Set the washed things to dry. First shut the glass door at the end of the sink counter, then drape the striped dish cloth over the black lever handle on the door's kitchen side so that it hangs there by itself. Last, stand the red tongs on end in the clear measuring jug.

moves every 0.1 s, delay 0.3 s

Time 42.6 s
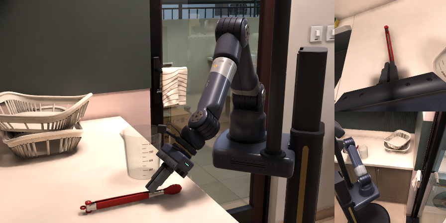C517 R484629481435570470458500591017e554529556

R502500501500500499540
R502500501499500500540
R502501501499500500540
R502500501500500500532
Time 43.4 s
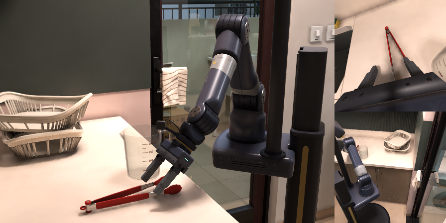C517 R485627481436571470459501591089e554528557

R494506511
R495511509500499500500
R499514505
R501516503
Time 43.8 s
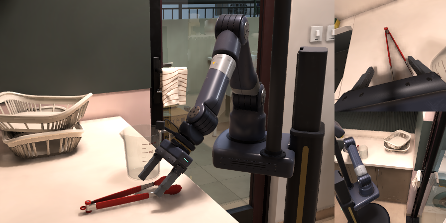C517 R483629484436571470458500591099e553528558

R502514502
R502509501
hold
hold
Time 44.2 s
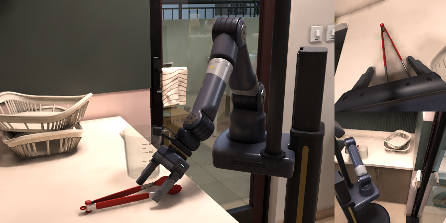C517 R482635485436571470457500590099e551530556

R502500501500500500460
R502500501500500500460
R501501501500500501460
R501501502500500501460
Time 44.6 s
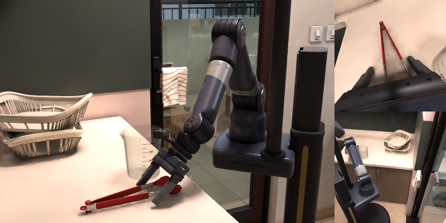C517 R482635485436571470457500590093e551531556

R502501502500500500460
R502500501500500500460
R502501501500500500490
R502501501500500500490
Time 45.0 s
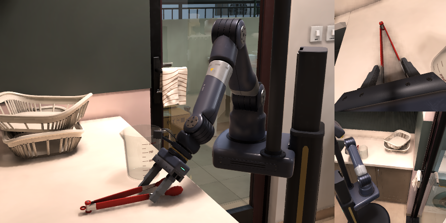C517 R482635485436571470457500590052e551531556

R502501501500500500490
R502500501500500500490
R502500501500500500490
R501500501500500500490
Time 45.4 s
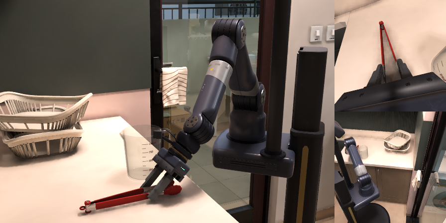C517 R482635485436571470457500590038e551531556

R501500501500500501490
R502501502500500501490
R502501502500500500491
R502501501500500500492
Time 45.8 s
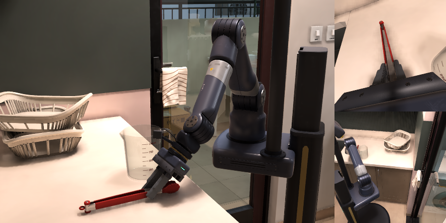C517 R482635485436571470457500590019e551531556

R502501501500500500495
R502501501500500500495
R502501501500500500495
hold
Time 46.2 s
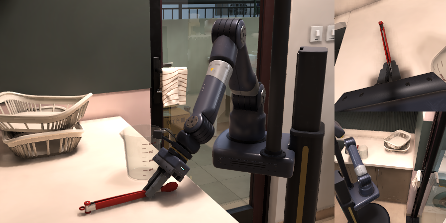C517 R482635485436570470457500590009e551531556

hold
R502488500498502499500
R503473499495505498500
R503459499493508497500
R504452498492509496500
R504448497491510495500
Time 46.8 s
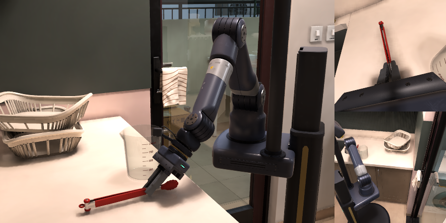C517 R482630484436571470461504592009e553528558

R504448498489511495500
R503449501487513494500
R501451505485516493500
R500457510483519491500
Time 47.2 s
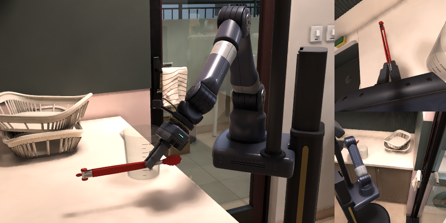C517 R483605483437571470479522595009e558520567

R499462515480521489500
R498465518478522488500
R498465518478523488500
R498465518477524488500
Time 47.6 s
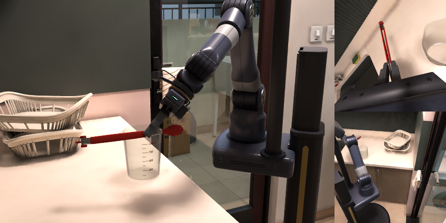C517 R483586487438572468512549586009e562514576

R498465518477524488500
R498466519478523488500
R498467518478523488500
R498471518478524487500
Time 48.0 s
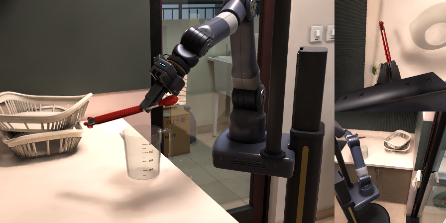C517 R481572494439572466546567558009e565510586

R498478519478525487500
R498484518479524486500
R498488519479524485500
R498491518480525485500
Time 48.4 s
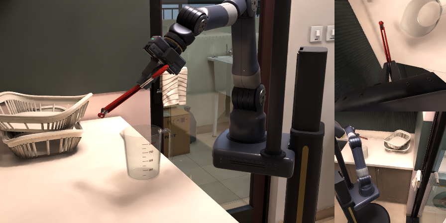C517 R480560502440572464573567512009e568507593

R499492518480524486500
R499493518481524486500
R498492518481523486500
R499493516483521487500
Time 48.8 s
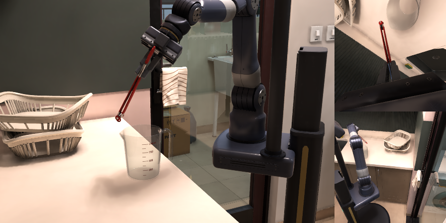C517 R478555510443573463582545464009e570506598

R500495514485518489500
R500495511488515491500
R500496509490512493500
R500497507493509495500
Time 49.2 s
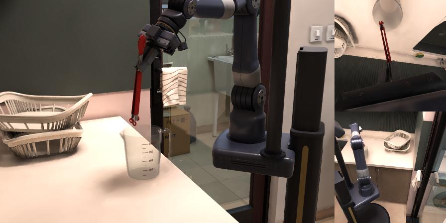C517 R477552517445574461568513428009e572505602

R501498505495506496500
hold
R502499501499501500500
hold
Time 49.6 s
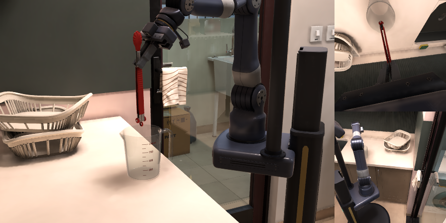C517 R476551519446575460560500420009e573505603

hold
R500512499501499499500
R498525497502499497500
R496534495503500496500
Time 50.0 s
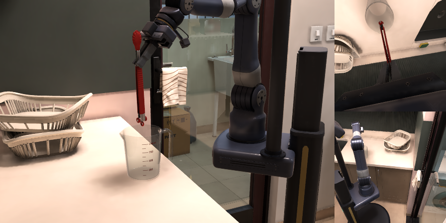C517 R476551519446574460559500420009e573505603

R495538494504500496500
R494541494504500495500
R494539495503500495500
R495533496502500496500
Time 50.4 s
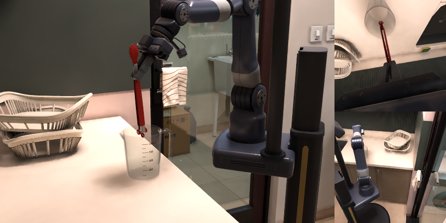C517 R473567517452580464560500420009e568506598

R497529497502500497500
R498525498502500498500
R498524498502500498500
R499522499502500498500
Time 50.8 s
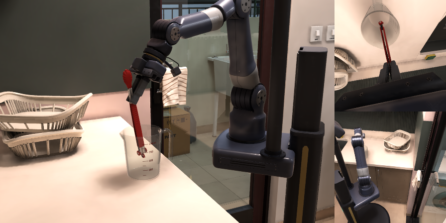C517 R470582515457584467560500420009e561509592

R499519499
R500510500
hold
R502499501500500500500
